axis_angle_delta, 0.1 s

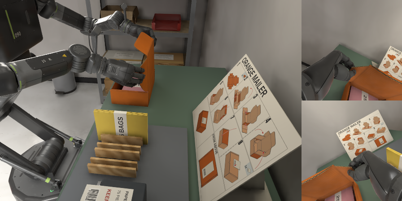R 591 -142 1003, 51 72 -48, 82 -58 0, 0, tips 16 40 124, 22 52 125, 4 55 125, -12 57 122, -27 50 109. L 602 150 1004, 46 -75 -47, -86 -51 -1, 0, tips 15 -39 124, 20 -51 124, 5 -53 125, -12 -54 121, -27 -51 110. Base. Camera 702 -862 1370, -8 82 -56, 99 10 1

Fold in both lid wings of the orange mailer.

right position: -1.1 0.9 -0.1; rotation: 0.05 0.01 -1.00 9.5; thumb: 0.2 1.8 -0.8; index: -0.2 -1.1 -0.4; middle: 0.0 -0.5 -0.2; ring: 0.0 -0.2 -0.1; little: 0.0 0.0 0.0
left position: -1.1 -1.0 -0.2; rotation: -0.06 0.05 1.00 10.0; thumb: 0.2 -1.8 -0.8; index: 0.0 0.8 -0.3; middle: 0.0 0.6 -0.3; ring: 0.0 0.4 -0.1; little: 0.0 0.0 0.0
base: 0.0 0.0 0.0
